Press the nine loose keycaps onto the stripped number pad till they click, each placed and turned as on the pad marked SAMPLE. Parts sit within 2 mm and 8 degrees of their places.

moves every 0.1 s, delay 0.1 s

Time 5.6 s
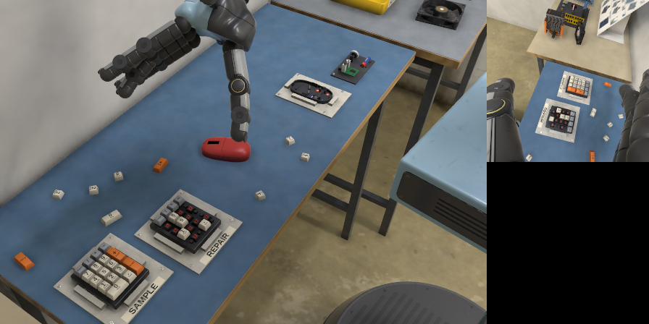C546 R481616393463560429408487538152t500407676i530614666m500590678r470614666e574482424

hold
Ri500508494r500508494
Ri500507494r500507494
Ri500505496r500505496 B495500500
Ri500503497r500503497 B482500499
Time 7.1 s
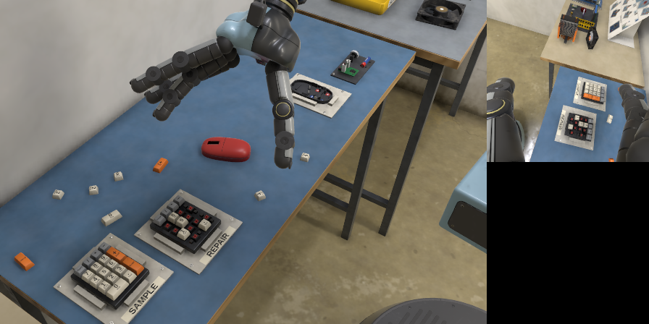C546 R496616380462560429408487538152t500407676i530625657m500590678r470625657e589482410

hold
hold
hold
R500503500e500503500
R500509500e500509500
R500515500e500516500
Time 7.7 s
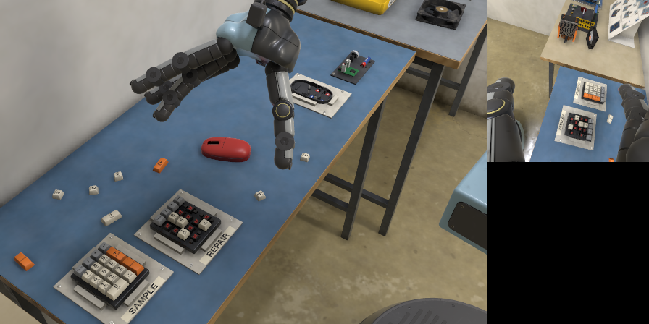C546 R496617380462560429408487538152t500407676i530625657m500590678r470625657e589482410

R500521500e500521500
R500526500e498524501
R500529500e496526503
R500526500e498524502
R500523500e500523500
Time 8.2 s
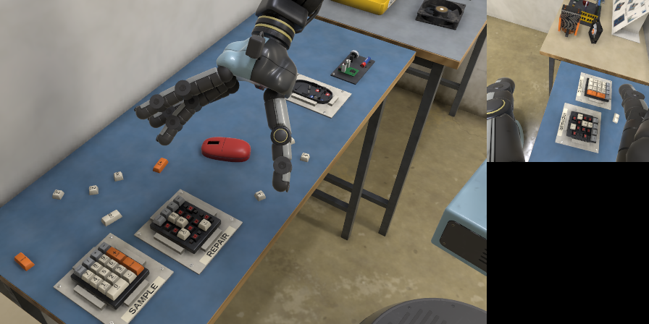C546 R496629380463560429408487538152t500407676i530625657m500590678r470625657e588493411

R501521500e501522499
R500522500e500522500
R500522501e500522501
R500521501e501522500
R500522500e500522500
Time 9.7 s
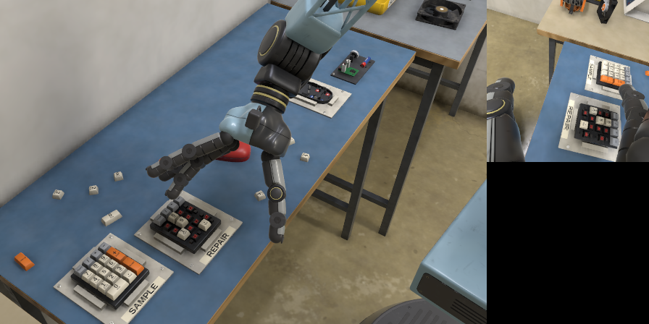C546 R496658380462560429408487538152t500407676i530625657m500590678r470625657e590524410

R500501500
hold
hold
R498500501502502500500t500502500m500498500
R494499502505505500500t500506500m500494500
R488497503511511500500t500509500m500491500
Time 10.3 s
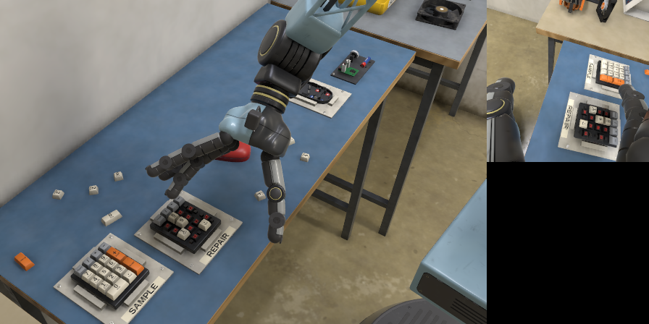C546 R495658381461562432409486540152t500410676i530625657m500588678r470625657e591524409

R482496506516516499500t500510500m500490500
R477495508517521497500t500510499m500490499
R473495510515524495500t500509499m500490499
R469494511508525493500t500507500m500489500
R468493512500525493500t500506500m500489500
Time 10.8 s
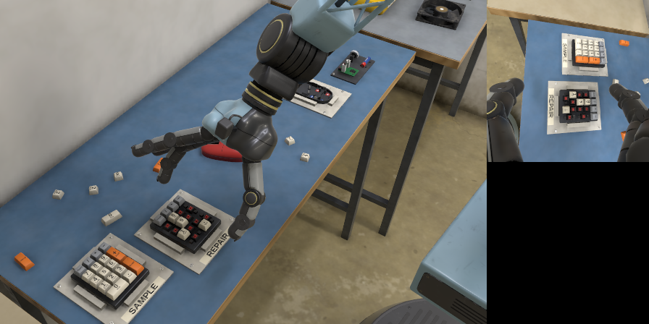C546 R484657385448576461424480562126t500423676i530625657m500573678r470625657e598519399

R468494513496524493500t500506500m500489500
R470495512494522493500t500507500m500488500
R476496508495517494500t500508500m500495500
R484498506497511496500t500508500m500495500
R493498503499506499500t500509500m500497500
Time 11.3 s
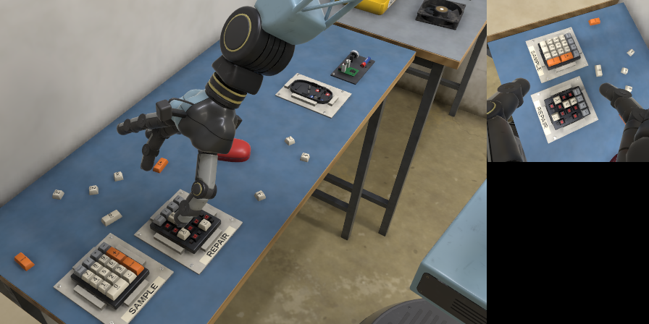C546 R470655390447581474449494586104t500432676i530625657m500559678r470625657e593521395

Rt500509500
Rt500502500i500499501m500491500r500499501
Rt500497499i500500501m500499500r500500501
Rt500499500
Rt500504500
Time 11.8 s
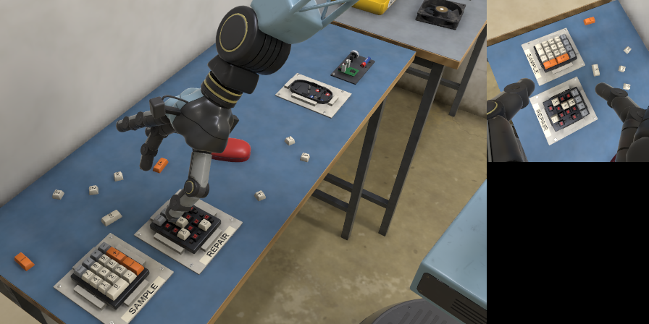C546 R469654391446581476452495588094t500436676i530625657m500554678r470625657e592521395

Rt500508500i500498501m500491500r500498501
Rt500502500i500500499m500501500r500500499e500500506
Rt500501500m500501500
Rt500501500i500503497m500505500r500503497e501501509
Ri500503497r500503497
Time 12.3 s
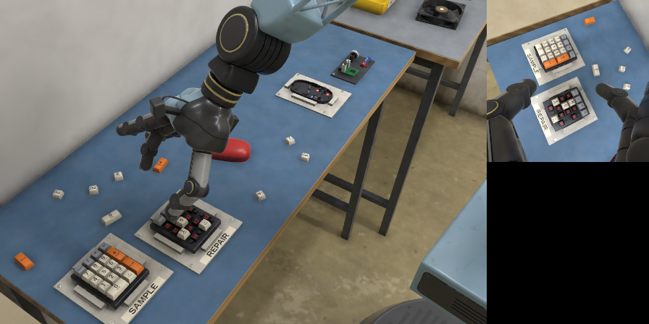C546 R469654391446581476452495588090t500441676i530619662m500554678r470619662e592521397

Ri500503497r500503497e501501509
hold
Rt500499500i500506494m500499500r500506494e501501510
R500499500t500503500m500496500
R500497501t500507500m500493500
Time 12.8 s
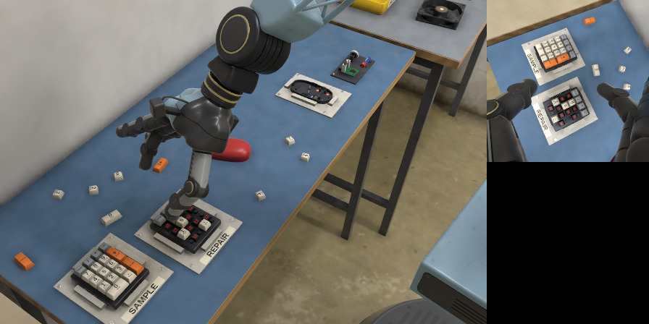C546 R469654391446581476452495588089t500442676i530618663m500555678r470618663e593521400

R497497504t500510499m500490496
R492500510501501500500t500511494m500489491
R485510521502502501500t500511490m500488487
R478521529502503502500t500511486m500489486
R473529535502505502500t500511486m500490490
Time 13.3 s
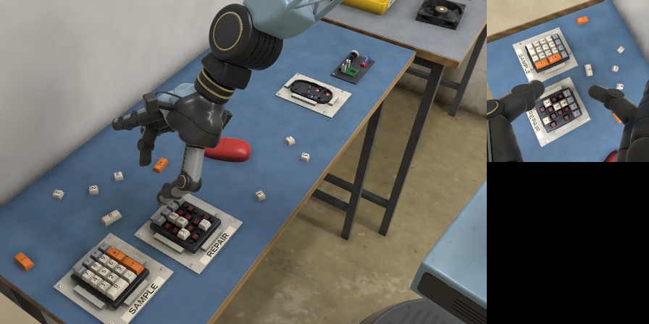C546 R465656396445581478454493588059t500455670i530619662m500538668r470619662e590522402

R472531537502505501500t500510490m500490495
R474530534502505499500m500490498
R475529533502505497500t500504498m500494499
R477525528502504495500t500503500m500494499
R481519522503504492500t500505502m500495500e469515485
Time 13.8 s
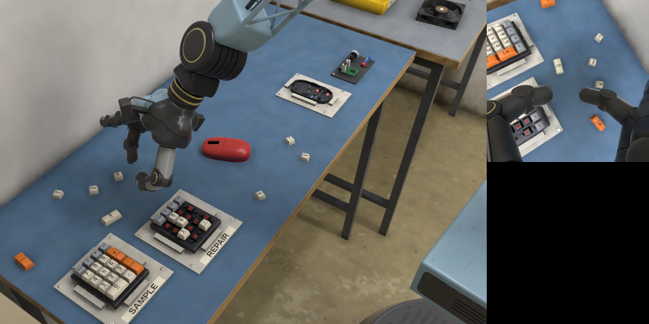C546 R450672415446583485461492592033t500468657i530619662m500525660r470619662e570534412

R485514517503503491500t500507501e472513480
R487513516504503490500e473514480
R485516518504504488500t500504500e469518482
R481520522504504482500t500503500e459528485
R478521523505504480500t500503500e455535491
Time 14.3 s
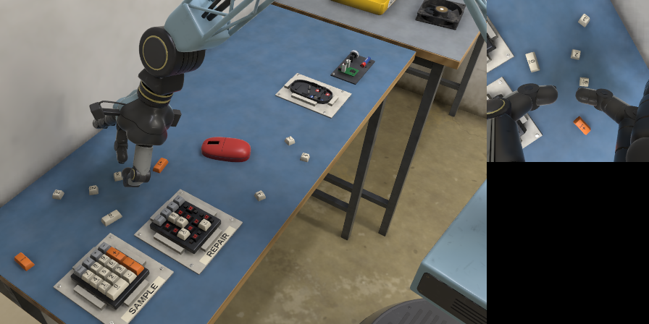C546 R444680423461592491465494593023t500474658i530619662m500521660r470619662e558540405

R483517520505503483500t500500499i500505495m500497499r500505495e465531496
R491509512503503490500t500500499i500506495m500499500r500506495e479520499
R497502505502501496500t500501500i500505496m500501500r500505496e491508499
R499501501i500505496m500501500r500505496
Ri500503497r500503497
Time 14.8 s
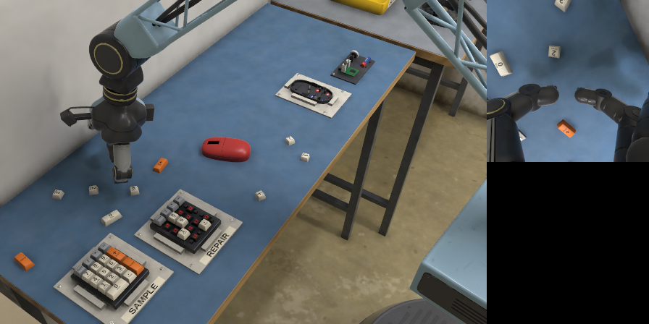C546 R439686430480598497467496594021t500476658i530623659m500520660r470623659e544552404

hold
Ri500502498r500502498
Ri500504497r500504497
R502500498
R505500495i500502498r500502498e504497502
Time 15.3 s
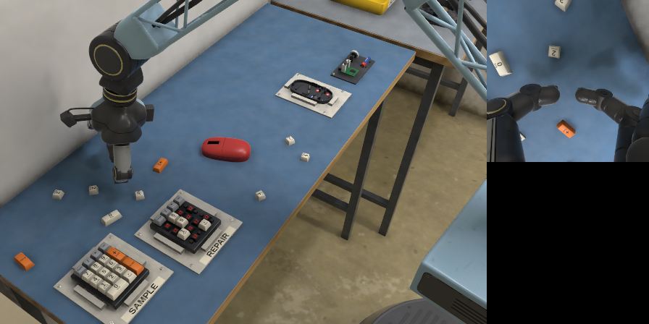C546 R439686430480598498467496594020t500477658i530624657m500520660r470624657e544552403

R512499488
R520499482
R525499476e516483493
R526500475e517484496
R521500480e514488498
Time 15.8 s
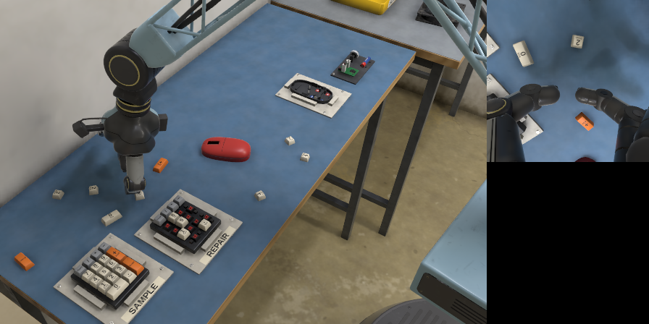C546 R447686422480598498467495594020t500477658i530625657m500520660r470625657e549547402

R513500487
R506500493
hold
hold
hold
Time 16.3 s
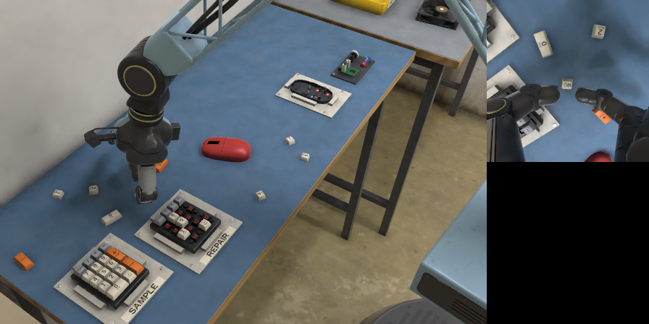C546 R452686417480598498467495594020t500477658i530625657m500520660r470625657e553544400

hold
R499501500500501500500
R499503500
R498505500
R498506500
R498506500500501500500
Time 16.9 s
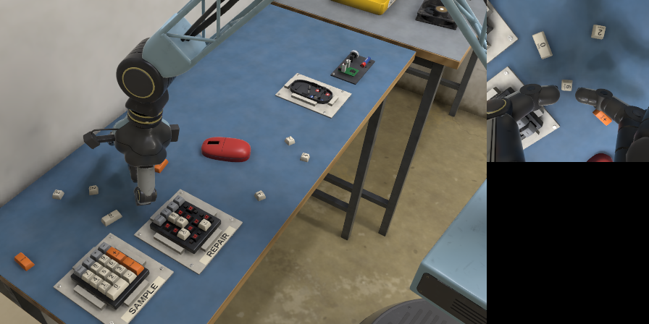C546 R451687417480598498468496595020t500477658i530625657m500520660r470625657e551545400

R499506499e497503505
R499505500
R499505500499501500500
R498506499
R498506499
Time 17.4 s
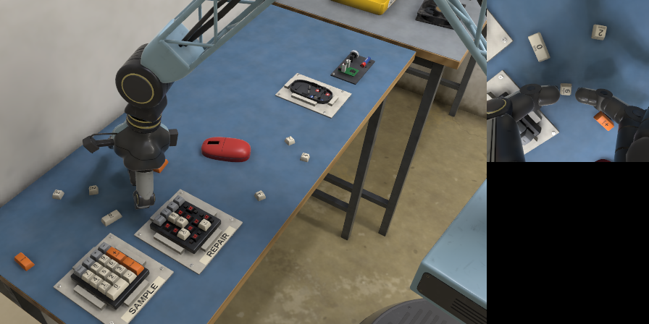C546 R450690417480598497469496595020t500477658i530625657m500520660r470625657e550546402

R499505500
R500503500
R500503500
R500503500
R500504500
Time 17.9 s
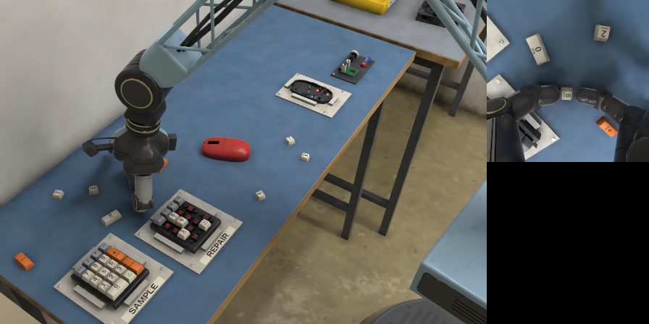C546 R450692417480598497469496595020t500477658i530625657m500520660r470625657e549547403

R500504500
R500504500
R500499500
Rt500500501
hold
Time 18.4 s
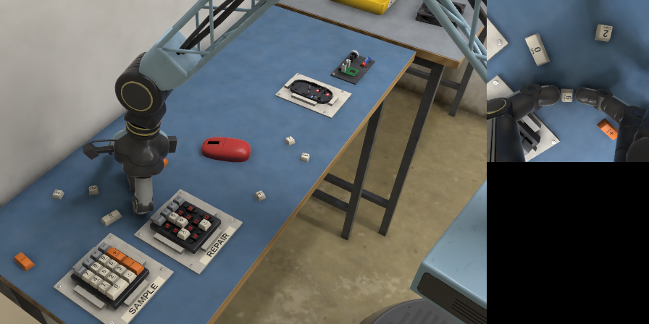C546 R450693417480598497469497595020t500477658i530625657m500520660r470625657e548548403

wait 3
R501502500
R501503500
hold
hold
R500498501499500500500t500501500m500499500
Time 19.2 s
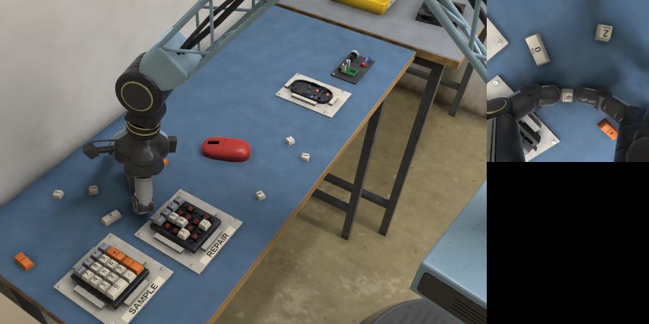C546 R450693417480598497469497595019t500478657i530625657m500520660r470625657e548548403

R500495501t500504500m500495500
R500495501499500500500t500504500
Rt500504500m500495500
Rt500503500m500495500
Rt500503500m500495500
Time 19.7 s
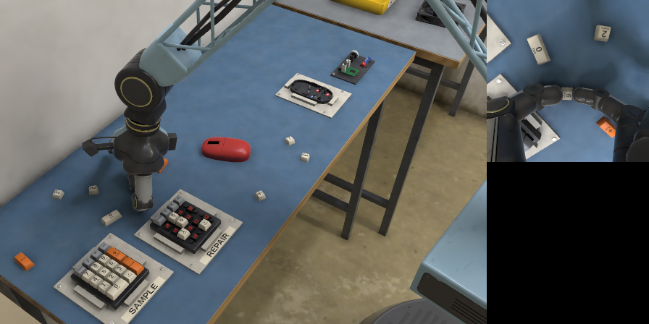C546 R450692417480598496469498595011t500481657i530625657m500516660r470625657e549547403

Rt500503500m500495500
Rt500500499i500499501m500498498r500499501
Rt500502498i500493506m500496497r500493506
hold
Rt500504498i500493506m500494497r500493506
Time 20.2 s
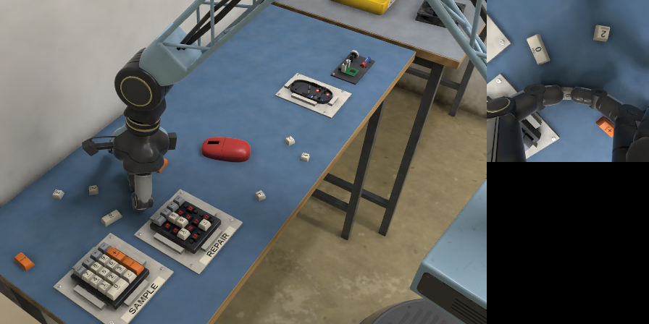C546 R450692417480598496469498595009t500482658i530623658m500514660r470623658e549547404

Ri500492506r500492506
Ri500492506r500492506
R501499500i500492506r500492506
R501497499i500492505r500492505
R505490496499497500500
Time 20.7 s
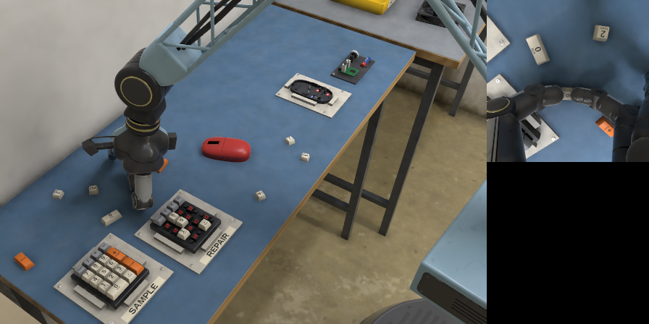C546 R450692417480598496469497595009t500482658i530612667m500514660r470615665e549547403

R511482492499492500500i500497501r500494504
R520474487499486500500i500497502r500493504
R529471481500479500500i500495502r500493504
R536475476500474499500
R541484472500470499500r500496502
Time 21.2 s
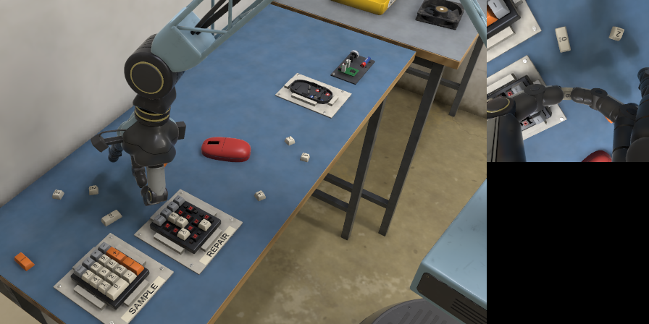C546 R459681411481598492449497586009t500482658i530603672m500514660r470603672e562537405

R540495473499471499500
R535503475499474499500
R526505482499481499500
R515506489499489499500
R507504496499495499500
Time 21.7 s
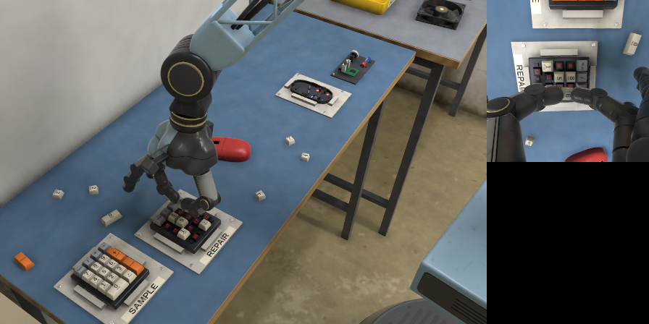C546 R475680399486598486419497559009t500482658i530601673m500514660r470601673e570533407

R502502499
hold
R500499500500500500500
hold
R500501500
R500505500
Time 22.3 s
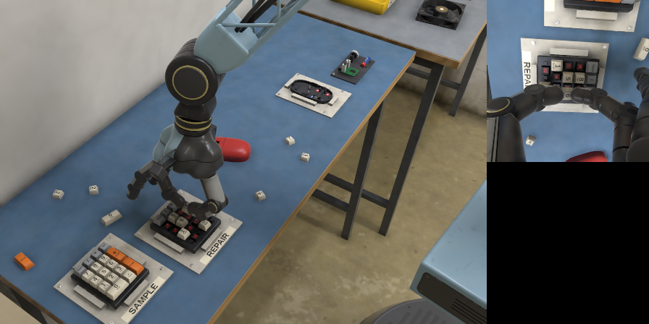C546 R477680398488598484417498555009t500482658i530601673m500514660r470601673e570533408

R499508500
R499510500
R500509501
R501507501
R500505500
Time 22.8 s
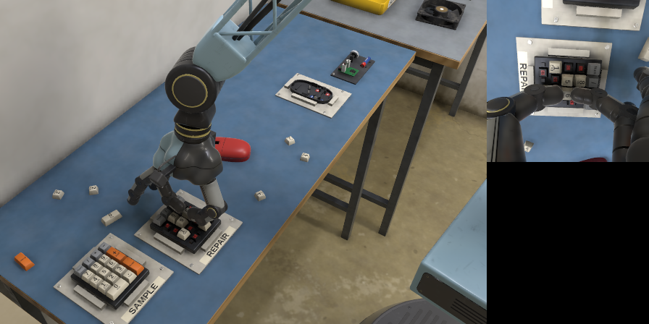C546 R477685398488598484417498555009t500482658i530601673m500514660r470601673e567535409

R500503500
hold
hold
hold
Rt500503499i500499501m500496498
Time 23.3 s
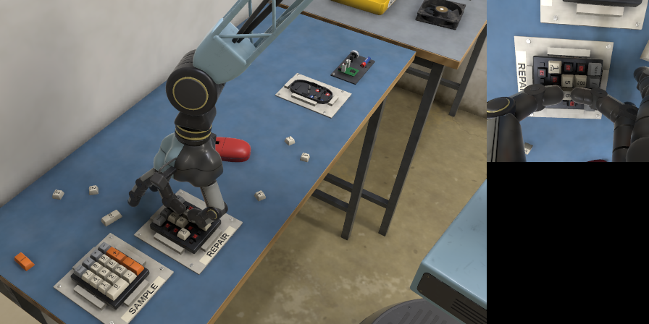C546 R476686398488598484417498555009t500482658i530601673m500514660r470601673e567535409

Rt500501500i500500501m500498500
Rt500499500i500500499m500501500
Ri500500499
Rt500498500i500500499m500502500
Rt500497500i500509496m500504500r500508496
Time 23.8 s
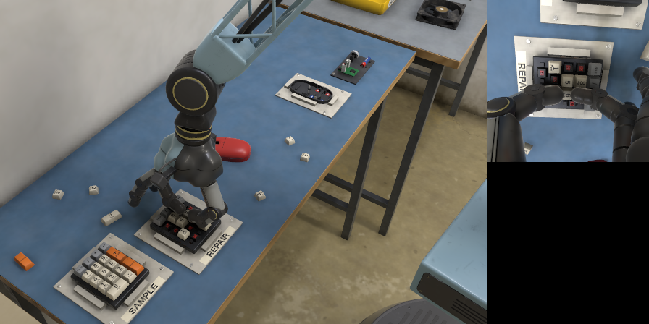C546 R477686398488598484417498555010t500481658i530600673m500514660r470601673e567535409

Ri500515491m500504500r500515491
Ri500514491r500516489
Ri500513491r500513491
Rr500508494
hold
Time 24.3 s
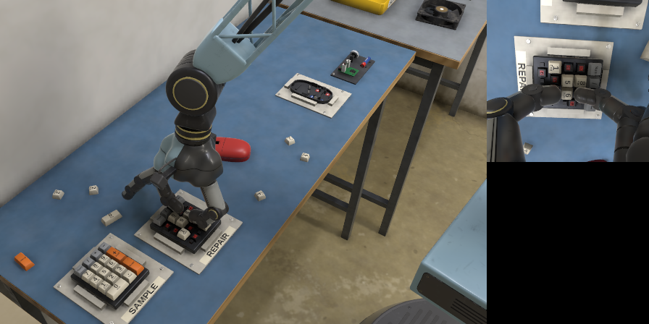C546 R477686398488598484417498555016t500479658i530618662m500519660r470619662e567535409

hold
R500494500r500503498
R500490500
R499490501498500502500i500501499
R497495502496500505500i500503498r500502498
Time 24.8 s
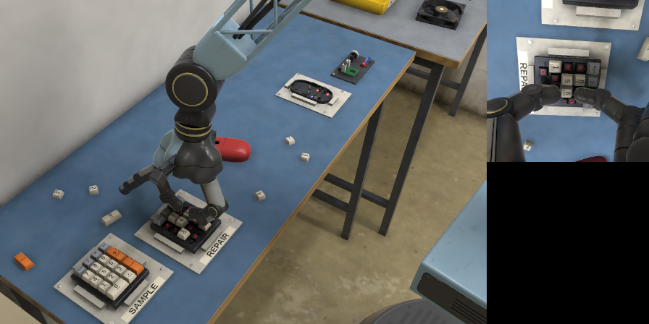C546 R476683398487598484417498555016t500479658i530621660m500519660r470621660e568534408

R493499506493499510500i500503497r500502498e510500521
R490500508491499514500i500503497r500502498e511502529
R491502508491499513500e509505531
R494503506493500509500e506506528
R498506501496500505500e502506520
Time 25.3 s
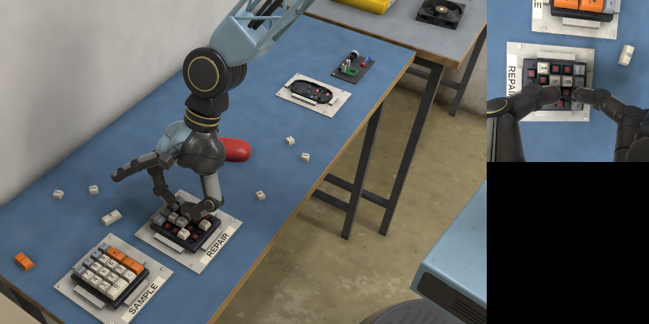C546 R472683401470591472417490554017t500479658i530624657m500519660r470624657e572535421

R501509498e498506512
R502510497e496505506
R502510497e496505504
Re496504504
Rt500496505
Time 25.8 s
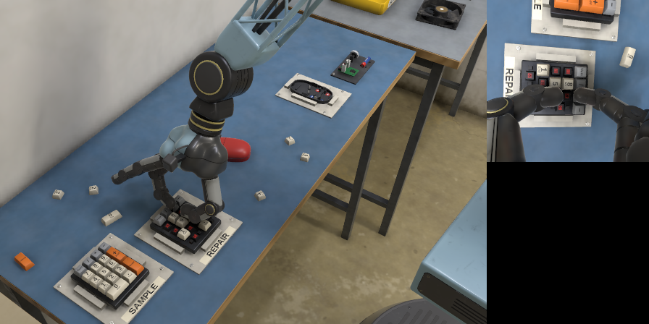C546 R473685400469590471417489555013t500482654i530624657m500518660r470624657e572537423

Rt500495506
R500507500t500494507m500501501
hold
R500503500t500491508m500503501
R501497500t500490508
R501494500t500489507m500502500
R501494501501499501500t500490506
